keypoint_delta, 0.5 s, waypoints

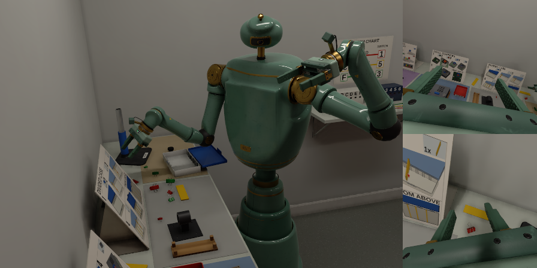R -371 670 1539, -66 72 -19, -57 -33 75, 59. L 248 255 1031, -90 29 -33, -33 5 94, 110. Base. Camera 1658, -2 36 93, 100 5 0

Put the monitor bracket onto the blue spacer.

R600506290581538525548504358 L500500501500500499500499499 B500500500
